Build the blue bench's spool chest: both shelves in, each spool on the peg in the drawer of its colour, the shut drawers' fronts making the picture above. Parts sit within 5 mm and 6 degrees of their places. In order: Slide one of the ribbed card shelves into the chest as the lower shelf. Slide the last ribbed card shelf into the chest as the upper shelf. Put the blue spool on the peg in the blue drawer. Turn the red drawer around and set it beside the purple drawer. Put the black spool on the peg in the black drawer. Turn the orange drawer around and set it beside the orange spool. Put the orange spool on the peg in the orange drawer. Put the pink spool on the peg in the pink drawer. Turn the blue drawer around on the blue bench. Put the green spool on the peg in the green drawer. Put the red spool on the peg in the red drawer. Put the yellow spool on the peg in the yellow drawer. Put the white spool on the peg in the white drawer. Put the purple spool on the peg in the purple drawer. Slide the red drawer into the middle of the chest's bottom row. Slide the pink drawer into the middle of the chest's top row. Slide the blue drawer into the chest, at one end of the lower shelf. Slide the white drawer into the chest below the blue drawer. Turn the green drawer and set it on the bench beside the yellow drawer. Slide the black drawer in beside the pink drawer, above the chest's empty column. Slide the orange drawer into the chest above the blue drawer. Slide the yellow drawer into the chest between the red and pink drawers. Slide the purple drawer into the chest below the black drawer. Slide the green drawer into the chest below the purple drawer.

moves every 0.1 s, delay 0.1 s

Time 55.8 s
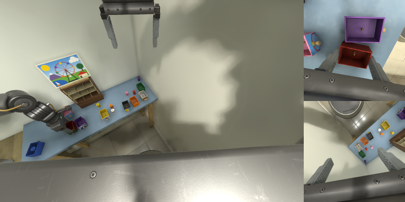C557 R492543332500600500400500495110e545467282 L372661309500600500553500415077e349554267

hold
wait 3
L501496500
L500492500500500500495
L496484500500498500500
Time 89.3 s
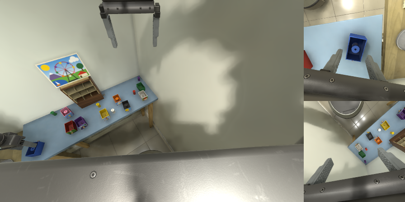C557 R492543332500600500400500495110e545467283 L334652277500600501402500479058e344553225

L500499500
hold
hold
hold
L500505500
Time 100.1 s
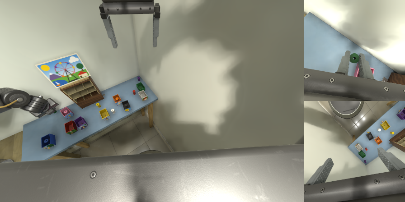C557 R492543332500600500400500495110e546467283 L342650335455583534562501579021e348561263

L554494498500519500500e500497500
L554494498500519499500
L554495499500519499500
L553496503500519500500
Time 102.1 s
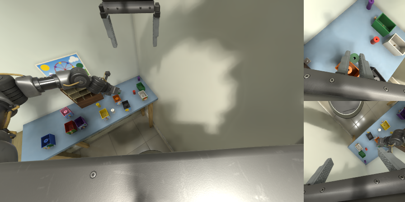C557 R492543332500600500400500495110e545467282 L449646375527583548587501450021e382568311

L545504527500519499500
L545505527500519500500
L544504527500518500500
L540503524500516500500
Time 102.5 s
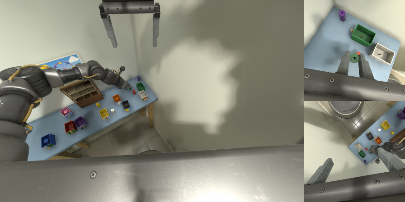C557 R492543332500600500400500495110e545467282 L467648385539583539571500430021e396568320

L534503520501514500500
L523502514501510500500
L514501509500506500500
L506501504500503500500
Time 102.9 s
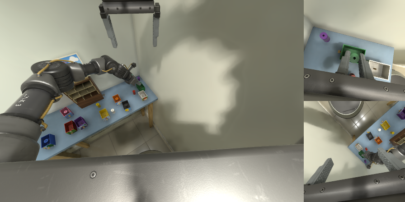C557 R492543332500600500400500495110e545467282 L481649394547583530555500416021e413569326

hold
hold
hold
L500503500
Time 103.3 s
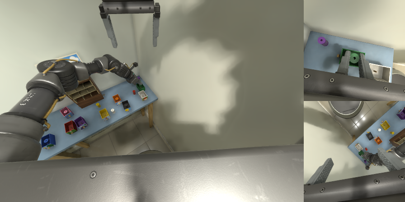C557 R492543332500600500400500495110e545467282 L483650395547583529552500415021e416569327

L500508500
L501513500
L501514501
L501514500
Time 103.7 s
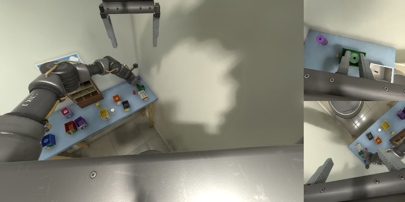C557 R492543332500600500400500495110e545467282 L483653395547583529552500415021e417571327

L500513499
L500511500
L500510500
L500508500
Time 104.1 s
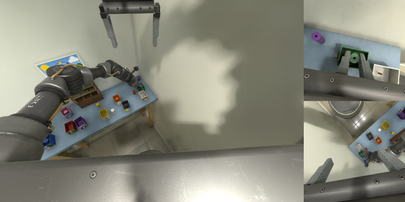C557 R492543332500600500400500495110e545467282 L483658395547583529552500415021e420574327

L500506500
hold
hold
hold
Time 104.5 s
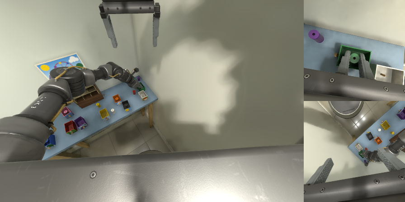C557 R492543332500600500400500495110e545467282 L483661395547583529552500415021e421576326

hold
L500500500500500500507
hold
hold
hold
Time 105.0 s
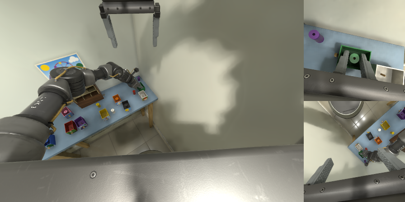C557 R492543332500600500400500495110e545467282 L483661395547583529552500415028e421576327

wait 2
L500495500
L500490499
L499482499500500501500
L496477497499500502503
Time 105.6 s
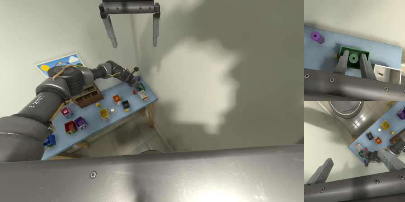C557 R492543332500600500400500495110e545467282 L483658395547583529552500415028e420575327

L490479491495500507500
L483485483492500512500
L477494476489500516500
L473503473488499518503
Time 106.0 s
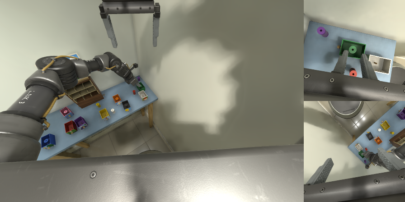C557 R492543332500600500400500495110e545467282 L478650390536590523553500415031e417566328

L479505478490499515500
L485504485493500511500
hold
L498501498
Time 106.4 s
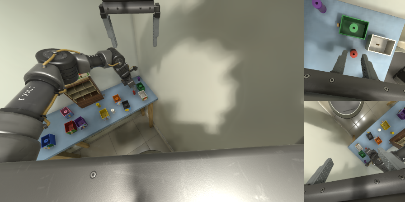C557 R492543332500600500400500495110e545467282 L470652382518598511553500415034e421560330

hold
hold
L500505499
L500512499
L500519500
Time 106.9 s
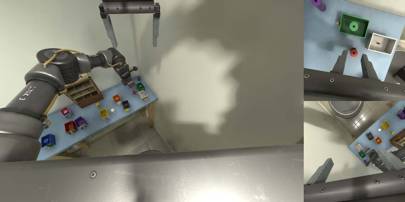C557 R492543332500600500400500495110e545467282 L469653382518598511553500415034e422561330

L500522500
L500518500
L501511500500500500485
L500505500
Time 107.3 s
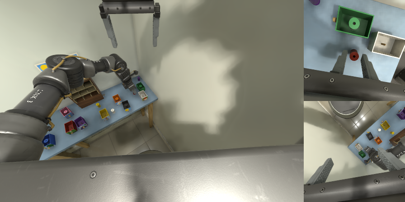C557 R492543332500600500400500495110e545467282 L469661382518598511553500415034e424566329

L500503499
hold
hold
hold
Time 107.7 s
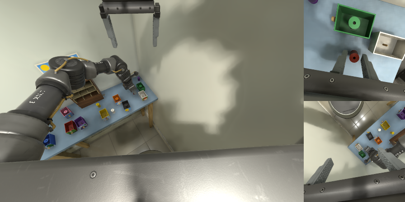C557 R492543332500600500400500495110e545467282 L469663382518598511553500415034e425567329

hold
hold
hold
L500496500
L498491499
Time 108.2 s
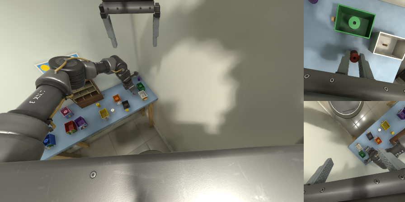C557 R492543332500600500400500495110e545467282 L469663382518598511553500415021e425567329

L493484494
L486479489
L476476482
L467477475
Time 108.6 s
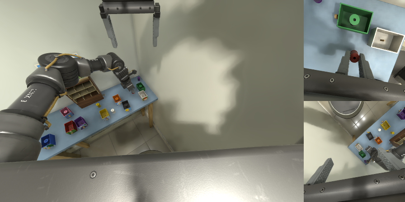C557 R492543332500600500400500495110e545467282 L465655378518598511553500415021e413561328

L462479471
L459483468
L458490468
L457494467e454491473
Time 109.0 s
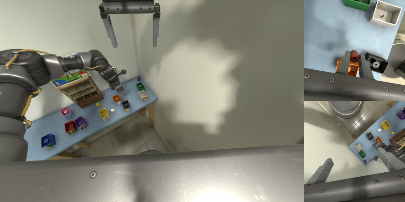C557 R492543332500600500400500495110e546467282 L451648368518598511553500415021e397556322

L457497467e457491471
L456499466e459494469
L456501465e459499464
L456500466e461499461
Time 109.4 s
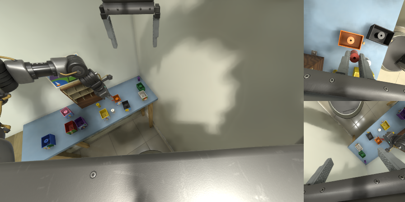C557 R492543332500600500400500495110e545467282 L432646354518598511553500415021e377553309

L456500467e465499461
L456500466e467497458
L457500466
L456500466
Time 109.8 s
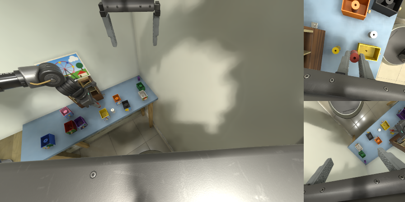C557 R492542332500600500400500495110e546467282 L412646339518598511553500415021e361552292

L457501467
L457502467
L457504467
L458506467
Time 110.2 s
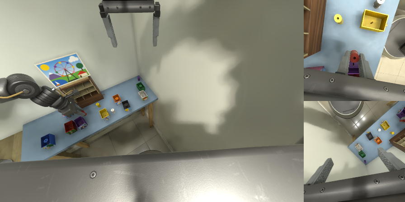C557 R492542332500600500400500495110e546467282 L391646323518598511553500415021e348552266

L461506470
L467506475
L476505482
L486503489
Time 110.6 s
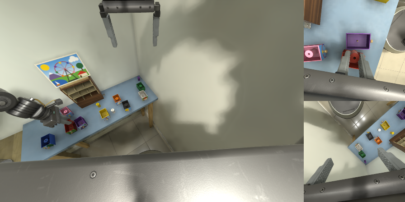C557 R492542332500600500400500495110e546467282 L376649312518598511553500415021e345553254

L493501495
hold
hold
hold
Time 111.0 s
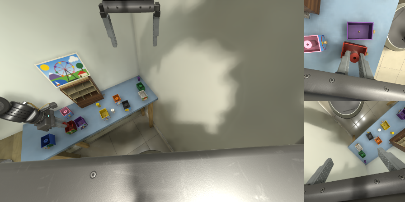C557 R492542332500600500400500495110e545467282 L372650309518598511553500415021e344553250

hold
L501503500
L501508501
L501512501
L501515500
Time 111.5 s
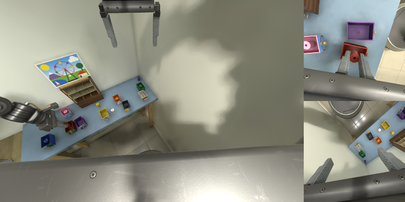C557 R492542332500600500400500495110e545467282 L373653309518598511553500415021e345554251

L500514500
L500512500
L500511500
L500511499e501500506
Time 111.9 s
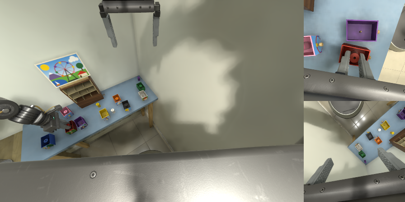C557 R492542332500600500400500495110e545467282 L373658310518598511553500415021e345556254

L500508500
L500504501
L500502500
hold
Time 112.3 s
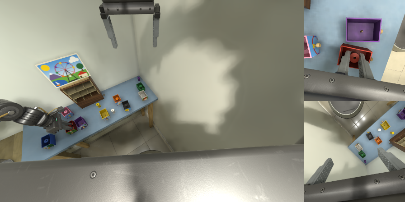C557 R492543332500600500400500495110e545467282 L372662310518598511553500415021e346556255

hold
L501500499500500500507
hold
L500500500
hold
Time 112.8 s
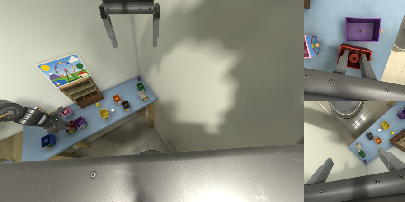C557 R492543332500600500400500495110e545467282 L373662310518598511553500415028e346556255

hold
hold
L500495500
L500490500
L501483501
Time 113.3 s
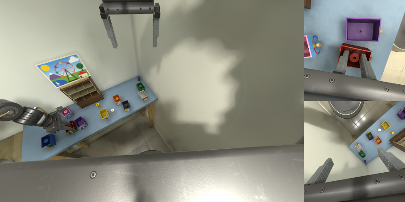C557 R492543332500600500400500495110e546467282 L372660309518598511553500415028e345556254

L503477503500499500500
L508477510501496498500
L515481518503493496500
L523490529505490494500
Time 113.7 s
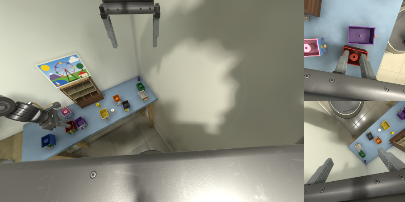C557 R492543332500600500400500495110e545467283 L375652313519597513556500417028e345554253

L530497539506487493503
L532502543507486492500
L534503546508485492505
L534503545509484492500e508507527
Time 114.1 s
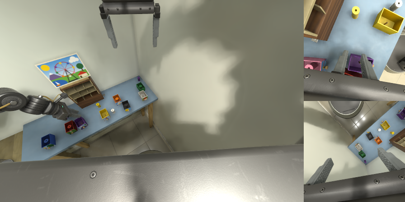C557 R492543332500600500400500495110e545467282 L387651329526593526571500430033e347555260

L533502545510484493500e509508527
L529502540509486494500e509509524
L525502535508488495500
L518501525506491497500
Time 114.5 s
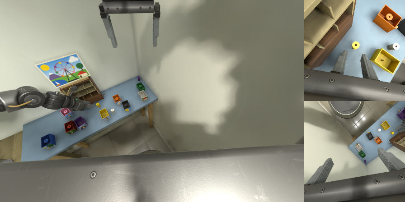C557 R492543332500600500400500495110e545467282 L401651347527586543585500447033e351558272

L511501515504494498500
hold
L501500501
hold
